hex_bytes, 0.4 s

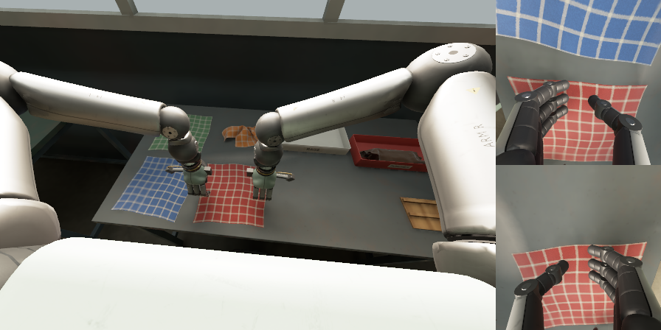R 54 577 274, 0 100 0, -9 0 -100, 29, tips 0 -24 145, 23 23 147, 0 23 146, -23 23 146. L -173 579 290, 0 100 0, 9 0 100, 30, tips 0 25 145, 23 -23 147, 0 -23 147, -23 -23 147. Base. Head 5 56. Camera 1443, 0 83 56, 100 0 0

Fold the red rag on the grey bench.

81D7EE912800800800C2F8008008008008008008008008008008008007F180D90C800800800C2A800800800800800800800800800800800800800800800800800
